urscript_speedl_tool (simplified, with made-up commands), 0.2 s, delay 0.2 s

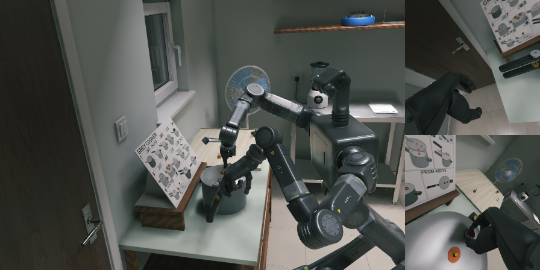R 57 729 1391, 0 100 1, -2 -1 100, 10, tips 15 30 124, 15 63 126, 6 45 62, -10 43 56, -22 42 51. L 76 608 956, 0 100 0, 100 0 4, 44, tips 15 -17 124, 24 -76 125, 6 -77 126, -10 -41 66, -21 -39 60. Base. Camera 911, -3 38 92, 100 7 0

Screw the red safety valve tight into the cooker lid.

right: speedl(in_tool([0.001, 0.003, 0.003, 0.01, 0.00, -0.99]), a=5)
right: rq_move(220)
right: set_thumb([-0.001, -0.012, 0.001])
right: set_index([-0.003, 0.009, 0.001])
right: set_middle([0.000, 0.000, 0.000])
right: set_ring([0.000, 0.000, 0.000])
right: set_little([0.000, 0.000, 0.000])
left: speedl(in_tool([0.002, 0.000, -0.001, 0.00, 0.00, 0.00]), a=5)
left: rq_move(138)
left: set_thumb([0.000, 0.000, 0.000])
left: set_index([0.000, 0.000, 0.000])
left: set_middle([0.000, 0.000, 0.000])
left: set_ring([0.000, 0.000, 0.000])
left: set_little([0.000, 0.000, 0.000])
set_base([0.000, 0.000, 0.00])
